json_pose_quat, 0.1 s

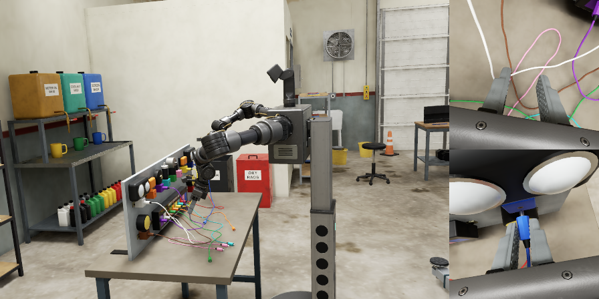R 710 -269 1056, 60 7 -80, 12 -99 0, 15. L 462 419 983, 41 11 -91, 26 -97 0, 33. Base. Camera -303 2064 1584, 33 -93 -17, -95 -32 -5
{"right": {"position": [0.710, -0.269, 1.056], "rotation": [0.017, -0.947, -0.058, -0.316], "gripper": 0.015}, "left": {"position": [0.462, 0.419, 0.983], "rotation": [0.029, -0.968, -0.127, -0.214], "gripper": 0.033}, "base": [0.000, 0.000, 0.000]}

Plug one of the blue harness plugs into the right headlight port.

{"right": {"position": [0.719, -0.268, 1.057], "rotation": [0.018, -0.947, -0.058, -0.317], "gripper": 0.008}}
